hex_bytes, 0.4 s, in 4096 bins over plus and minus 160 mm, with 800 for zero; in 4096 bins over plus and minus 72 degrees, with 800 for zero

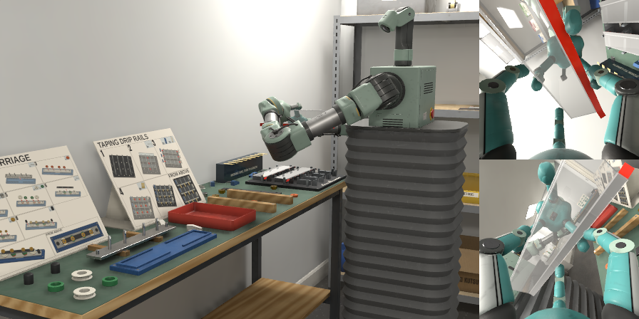R 208 257 2539, -34 -21 -92, -6 98 -20, 88, tips 0 -56 147, 42 26 146, -43 26 146. L 185 228 2544, 30 17 94, -5 98 -17, 104, tips 0 59 147, 52 -30 147, -52 -30 147. Base. Camera 505, 0 16 99, 100 0 0

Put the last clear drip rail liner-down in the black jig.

7D083568E7BC8468367C380080080080080080080080080080883663A7E082F8394D08007CE8007CF81680A821818800800800800
